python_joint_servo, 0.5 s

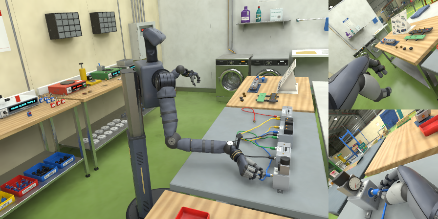R joints -5 19 26 83 -55 -57 162, 392 -690 54, 68 -67 -31, -70 -71 0, 1, tips 15 39 124, 21 55 126, 4 54 123, -10 40 66, -22 39 59. L joints 4 44 8 133 13 -89 45, 486 411 244, 33 14 -93, -81 -48 -35, 33, tips 15 -23 124, 23 -71 125, 6 -70 126, -10 -40 66, -21 -39 59. Torso joints 790. Base. Camera -265 -1623 778, 21 92 -33, 97 -24 -8
right.servo_j([-0.091, 0.331, 0.453, 1.457, -0.963, -0.991, 2.833])
right.gripper.move(0.001)
right.move_thumb(0.015, 0.039, 0.124)
right.move_index(0.021, 0.055, 0.126)
right.move_middle(0.004, 0.054, 0.123)
right.move_ring(-0.010, 0.040, 0.066)
right.move_little(-0.022, 0.039, 0.059)
left.servo_j([0.077, 0.773, 0.135, 2.316, 0.223, -1.548, 0.792])
left.gripper.move(0.033)
left.move_thumb(0.015, -0.023, 0.124)
left.move_index(0.023, -0.071, 0.125)
left.move_middle(0.006, -0.070, 0.126)
left.move_ring(-0.010, -0.040, 0.066)
left.move_little(-0.021, -0.039, 0.059)
torso.move(0.790)
base.move(0.000, 0.000, 0.000)

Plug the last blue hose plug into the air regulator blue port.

right.servo_j([-0.016, 0.362, 0.443, 1.374, -0.972, -0.969, 2.836])
right.gripper.move(0.000)
right.move_thumb(0.020, 0.053, 0.120)
right.move_index(0.021, 0.049, 0.123)
right.move_middle(0.006, 0.039, 0.116)
right.move_little(-0.021, 0.039, 0.059)
left.servo_j([0.072, 0.774, 0.141, 2.316, 0.226, -1.545, 0.790])
left.gripper.move(0.032)
left.move_index(0.024, -0.071, 0.125)
left.move_little(-0.022, -0.039, 0.059)
base.move(0.000, 0.000, 0.001)
